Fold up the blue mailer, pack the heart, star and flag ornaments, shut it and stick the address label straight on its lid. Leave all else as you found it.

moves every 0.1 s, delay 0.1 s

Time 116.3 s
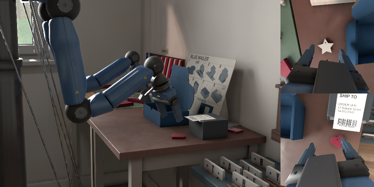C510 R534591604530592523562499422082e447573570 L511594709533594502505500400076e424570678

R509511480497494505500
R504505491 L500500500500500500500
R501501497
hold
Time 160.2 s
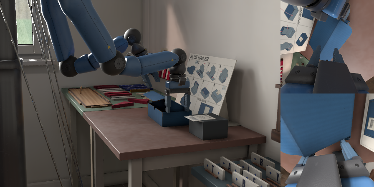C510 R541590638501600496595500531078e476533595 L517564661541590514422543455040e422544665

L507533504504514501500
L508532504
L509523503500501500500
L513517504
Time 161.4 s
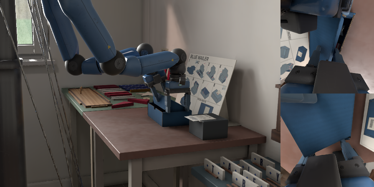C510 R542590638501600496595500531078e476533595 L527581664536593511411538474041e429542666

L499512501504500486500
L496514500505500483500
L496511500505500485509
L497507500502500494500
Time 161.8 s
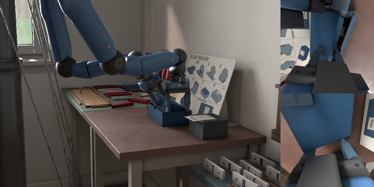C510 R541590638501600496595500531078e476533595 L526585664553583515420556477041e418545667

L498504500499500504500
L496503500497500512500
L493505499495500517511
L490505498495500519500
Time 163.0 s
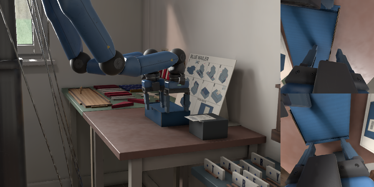C510 R541590639501600496594500533080e476533595 L518591662508600502404508472060e435540666

R498503495 L508495505
R496491492499502499460 L517483511500500502510
R498480487501501494460 L523471520500499501500
R498475482504500488460 L519466527500499501500
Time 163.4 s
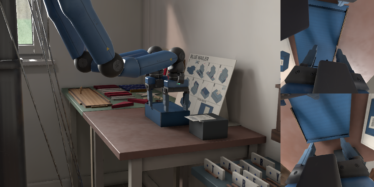C510 R540588637503600496595499532080e474535593 L523587665507600502404507472060e438539667

R497485478506499484500 L506473538499498501500
R498496477507499482463 L494485547499497502500
R501501477507499482500 L490494545500497502500
R503503478507499482500 L493497536500498501500
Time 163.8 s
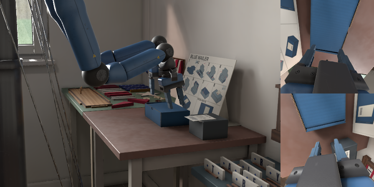C510 R539582627526596506591473532036e461542583 L525577683504600501405504469070e445536673

R503504479507499482500 L497499520500499501500
R502503478507499482500
R502502477507499482500
R501502477507500482500 L499500499
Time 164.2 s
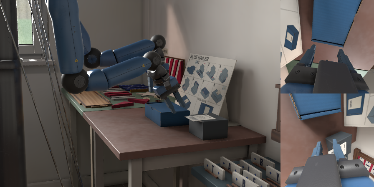C510 R541583618551585516580447529035e444546571 L523577690503600501405503468070e445536676

R501503479507500481500
R502503480507499481500
R502502479507499482500
R502503479507499482500
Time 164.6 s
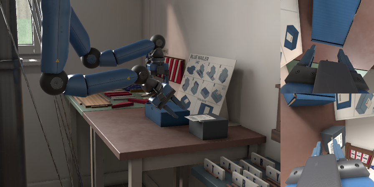C510 R541585608571565525561424522035e428546563 L523577690503600501405503468070e444536676

R502503480507499482500
R502502480507499482500
R501501483505500485500
R501501487503500489500
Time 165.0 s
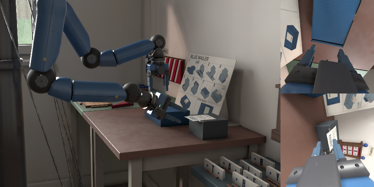C510 R542586599585542532539409514035e417544562 L523577690503600501405503468070e444536676

R501500492502500494500 L500500500
hold
hold
hold
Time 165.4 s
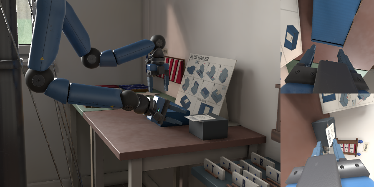C510 R542586596588535533533406512035e415544563 L523577690503600501405503468070e444536676

hold
hold
L499499500
hold
L499499500
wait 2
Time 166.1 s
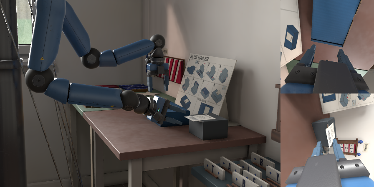C510 R542586597588535533533406512035e415544563 L523576690503600501405503468070e444536676

R509500503
R518500506500500499500
R521500508
R519500507
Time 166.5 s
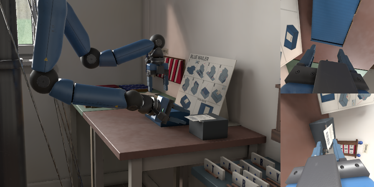C510 R547586598588534533532406512035e419545563 L523576690503600501405503468070e444536676

R512500504
hold
R499499500
R499499500500500500465
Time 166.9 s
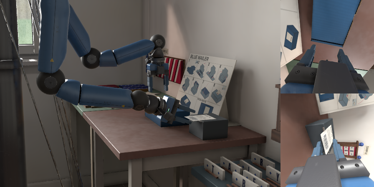C510 R552586600588534533532406512035e424546564 L523576690503600501405503468070e444536676

hold
R501500500
hold
hold
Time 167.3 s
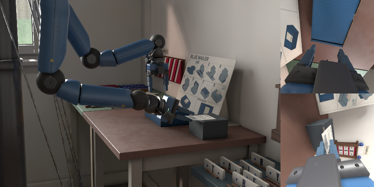C510 R552586600588534533532406512009e424546564 L523576690503600501405503468070e444536676

hold
hold
hold
R500500500
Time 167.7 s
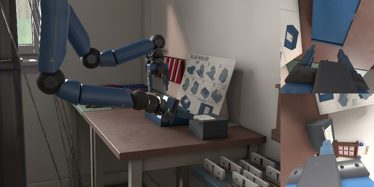C510 R552586600588534533532406512000e425546564 L523576690503600501405503468070e444536676

hold
hold
R498490500
R496479500
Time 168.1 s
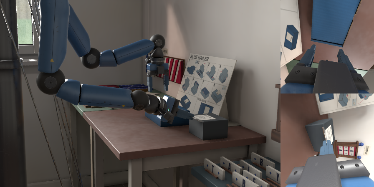C510 R552586600588534533532406512000e425546564 L523576690503600501405503468070e444536676

R491474505
R488472513
R487482524500501500500
R487495532
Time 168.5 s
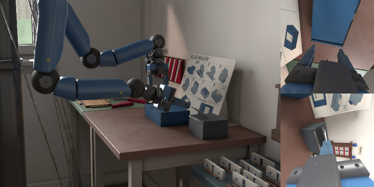C510 R548575604588534532532406512000e420545562 L523576690503600501405503468070e444536676

R487500537
R486502540
R485502542500501500500
R483502546
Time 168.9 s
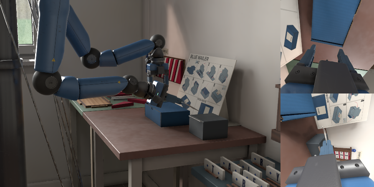C510 R542575620588534532532406512000e423545558 L523576690503600501405503468070e444536676

R482502550500501499500
R481501551
R481502552501501500500
R481504551
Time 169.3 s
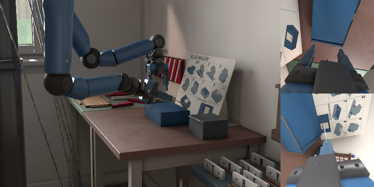C510 R533576642589533530531406511000e432546560 L523576690503600501405503468070e444536676

R481507548500501501500
R483515532
R488523512
R492524500
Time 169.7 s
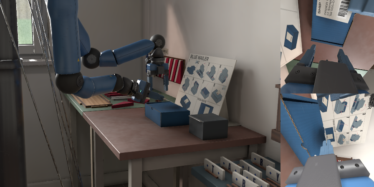C510 R526581659590534528532406511000e439546571 L523576690503600501405503468070e444536676

R495519498
R497512498
hold
hold
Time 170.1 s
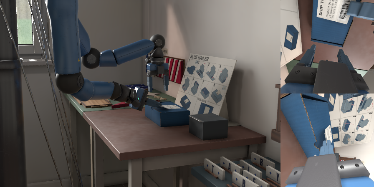C510 R524588658590534529532406510000e439546572 L523576690503600501405503468070e444536676

hold
L504502489500500500460
L510505477500500500460
L517508465500500500460
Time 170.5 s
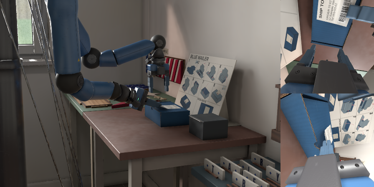C510 R524588659589534529532406511000e439546572 L524577687503600501405503468070e445536676

L522510456
R500500500 L524513452500501500463
L522515455
L514519471
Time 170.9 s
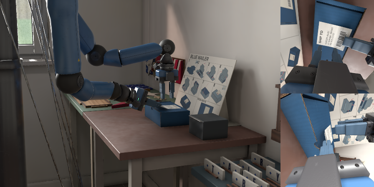C510 R524588659589534529533406511000e439546572 L534582668502600501405503468030e451532669

R500499500500500500513 L505522488500500499500
L501519497
L500513500
R500498501 L499508501
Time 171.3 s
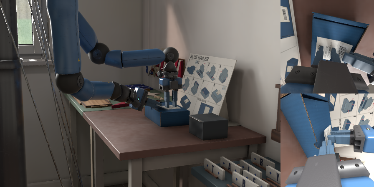C510 R524588659590534529532406510010e439546572 L536590662503600501405503468026e455530666

hold
R501500500
L499505501
R501500500 L499497502
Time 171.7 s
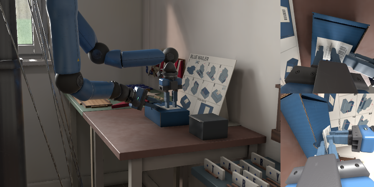C510 R524587659589534529532406511013e439546572 L536590662503600501405504468025e455529666

R499499500 L498490504
R495497498 L498491510
R489494495 L495500514
R482489486 L496509510
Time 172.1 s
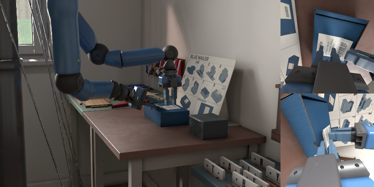C510 R522586658589534529533406511013e439547571 L536588665503600501405503468025e454530667

R480486474500500501500 L498513503
R491486461498500506500 L500508500
R506487452496500512500 L500504499
R515487449495500515500 L500497497
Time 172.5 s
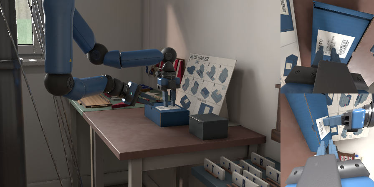C510 R517581645587541528539409513013e433546559 L535590667504600501405504468025e453531668

R517488452495500515500 L502490493
R512490463496500512500 L506491483
R507493476497500508500 L508499474
R503497487 L505509481
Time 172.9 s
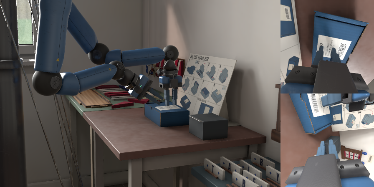C510 R523576626577559525556419518013e424545552 L537588662503600501405503468025e454530666

L502514493
hold
L499504501
L497497500
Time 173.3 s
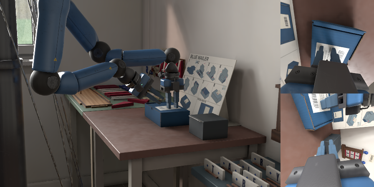C510 R523575624576560525557420519013e423544553 L538590658504600501405504468025e456528664

L493490499
R500499500 L484492495
L475501492
L481510494
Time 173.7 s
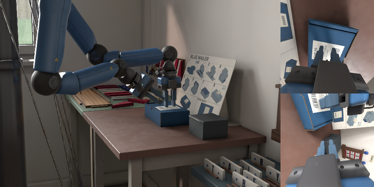C510 R524575624576561525558420519013e423544553 L533588657503600501405504468025e453531664

L493514498
hold
L501504501
L500497503
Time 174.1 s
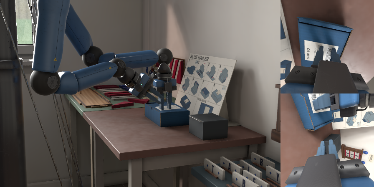C510 R523575624576560525557420519013e423544553 L530591656504600501405504468025e448533664

L498490507
L494491518
L491499526
L493509519
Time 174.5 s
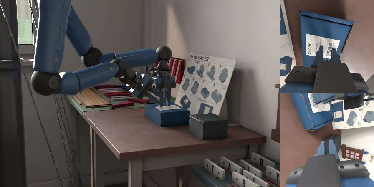C510 R523575624576560525557420519013e423544553 L528588661503600501405504468025e447535665

L498514507
L501509500
L501505499
hold
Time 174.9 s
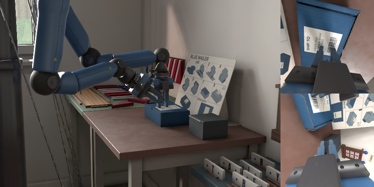C510 R523575624576560525557420519013e423544553 L527591664504600501405504468025e445535667

hold
hold
L500505500
L500504500
L500497500
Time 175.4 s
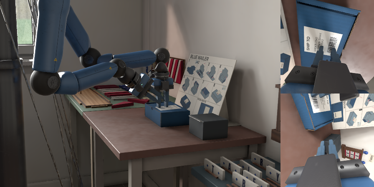C510 R523575624576560525557420519013e423544553 L527591664503600501405504468025e445536667

L499488501
L495473506500500498500
L488464514499500495500
L478467526499500492500
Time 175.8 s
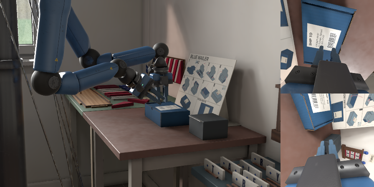C510 R524575624576561525558420519013e423544553 L525583666506600501405506468025e444536667

L471475535499499489500
L468480537499499489500
L471482535499500490500
L479486526499500492500
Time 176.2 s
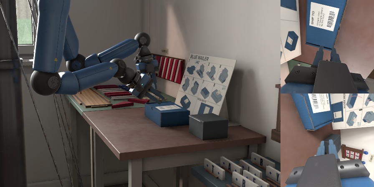C510 R523575624576560525557420519013e423544553 L513572681521598499408520467025e429543672

L486491516499499495500
L494496507500499498500
L499499502
hold
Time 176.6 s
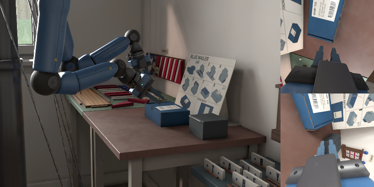C510 R523575624576560525557420519013e423544553 L508568687528596499409526467025e420545673

hold
R501493496500500500540 L498493505500500500540
R503485491500500500540 L496486510500500500540
R503482489500500500540 L496483511500500500540
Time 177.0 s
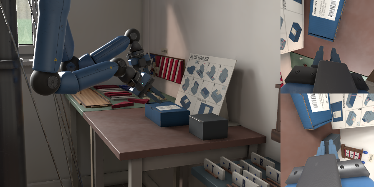C510 R524573623576561525557420519013e423544553 L508566688528596499409526467025e421545673

R503484490500500500540 L497484510500500500540
R502490493500500500540 L498490506500500500540
R501497498500500500539 L499496502500500500527
hold
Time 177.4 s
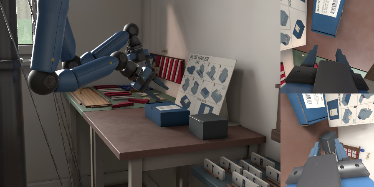C510 R525568619576561525557420519053e421544553 L506561692528596499409526467064e423544674

R500500500
hold
hold
hold
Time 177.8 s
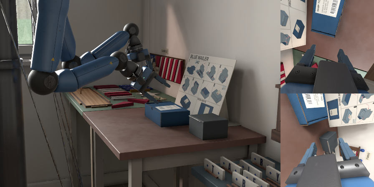C510 R525568620576561525557420519070e421544553 L506561692528596499409526467070e423544674

hold
hold
L500500500
hold
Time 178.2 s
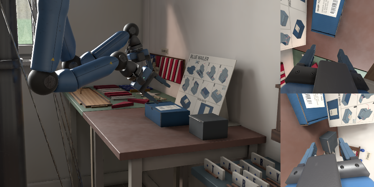C510 R525568620576561525557420519070e421544553 L506561692528596499409526467070e423544674

hold
hold
hold
hold
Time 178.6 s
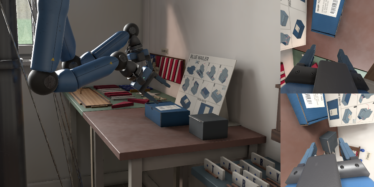C510 R525568620576561525557420519070e421544553 L506561692528596499409526467070e423544674

done
